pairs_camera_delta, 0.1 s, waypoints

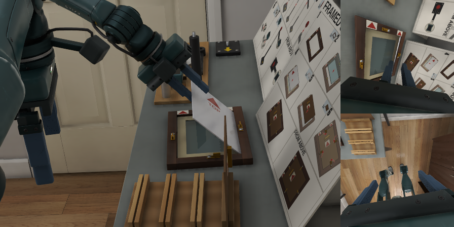R -157 44 718, 9 88 47, 11 46 -88, 110. L 57 -44 1163, 72 62 32, 70 -63 -34, 25. Base. Camera 1415, -9 -88 -47

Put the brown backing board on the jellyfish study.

L: position x=-10 y=+0 z=+1 rotation rx=+0.2 ry=-0.1 rz=+0.1 | base forward=+0 left=+0 turn_left=+0.0
